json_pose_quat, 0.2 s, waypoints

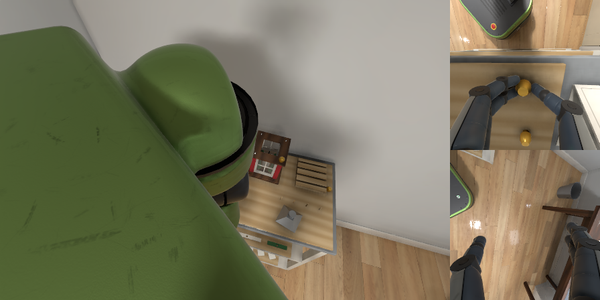R 339 -317 110, 40 -15 -90, 85 -31 43, 126, tips 0 -75 146, 12 74 147, -12 74 147. L 67 479 31, 3 -3 -100, -71 70 -4, 17, tips 0 17 145, 12 -17 147, -12 -17 147. Base. Head 68 55. Camera 58 67 998, 22 54 -81, 93 -38 0
{"right": {"position": [0.339, -0.317, 0.110], "rotation": [0.179, 0.800, 0.559, 0.126], "gripper": 0.126, "thumb": [0.000, -0.075, 0.146], "index": [0.012, 0.074, 0.147], "middle": [-0.012, 0.074, 0.147]}, "left": {"position": [0.067, 0.479, 0.031], "rotation": [0.008, -0.388, 0.921, -0.017], "gripper": 0.017, "thumb": [0.000, 0.017, 0.145], "index": [0.012, -0.017, 0.147], "middle": [-0.012, -0.017, 0.147]}, "base": [0.000, 0.000, 0.000], "head": [1.181, 0.952]}

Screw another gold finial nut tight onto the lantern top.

{"right": {"position": [0.339, -0.317, 0.111]}, "left": {"gripper": 0.002, "thumb": [0.000, 0.009, 0.143], "index": [0.012, -0.009, 0.144], "middle": [-0.012, -0.010, 0.144]}}
